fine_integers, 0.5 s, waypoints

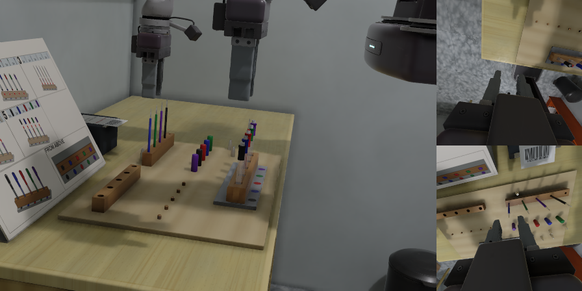R 582 -47 175, 0 0 -100, 1 -100 0, 34. L 346 320 256, 0 0 -100, 1 -100 0, 34. Base. Camera 256 1071 369, 15 -96 -25, -98 -17 9
58156,-4741,17491,-31395,-123,55,3442,34556,32019,25596,31408,94,-58,3381,0,0,0

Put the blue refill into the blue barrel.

58113,-4688,12826,-31395,-120,41,3442,34545,32020,25601,31404,94,-59,3381,13,0,5
